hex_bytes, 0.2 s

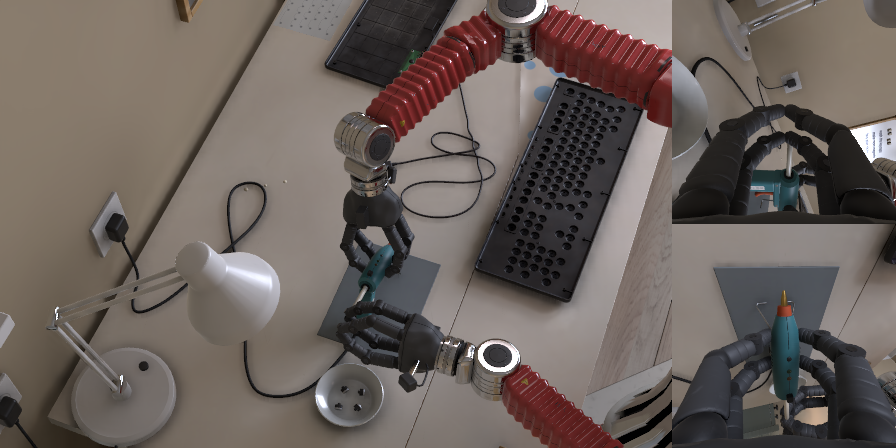R -10 1600 957, 7 92 -38, 93 -20 -31, 22, tips 19 -18 146, 18 21 146, -18 22 146, -18 -20 146. L -59 1559 819, -93 2 36, 10 -94 32, 0, tips 19 7 146, 18 -6 146, -18 -5 146, -18 8 148. Camera 1671, -4 84 54, 100 5 0

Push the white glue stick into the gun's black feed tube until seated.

800800800800800800F0980380C7E88007FD80F80080882D8007FD7F377E806805800800800FFF800800800800800800800800800800800800
